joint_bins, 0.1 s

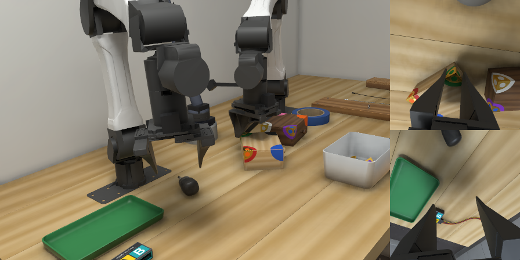R joints -17 -9 114 70 89 25, 268 -342 115, 8 -1 -100, 67 74 5, 75. L joints 65 18 99 64 89 61, 157 -10 55, -2 0 -100, 7 100 0, 31. Camera 757 -789 407, -66 67 -33, 73 68 -7

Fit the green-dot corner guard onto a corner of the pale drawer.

128 128 128 128 128 128 255 128 129 127 128 128 127 101
